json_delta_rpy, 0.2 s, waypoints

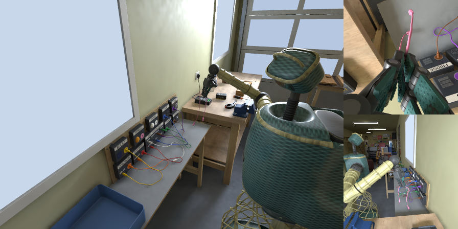R 512 -681 307, 27 -1 -96, 72 67 19, 4. Base. Camera 325 843 942, 27 -84 -48, -96 -29 -2

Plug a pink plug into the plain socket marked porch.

{"arm": {"position": {"x": 4.2, "y": 18.3, "z": 32.1}, "rotation": {"roll": 0.5, "pitch": -1.7, "yaw": 2.7}, "grip": 0.00}}
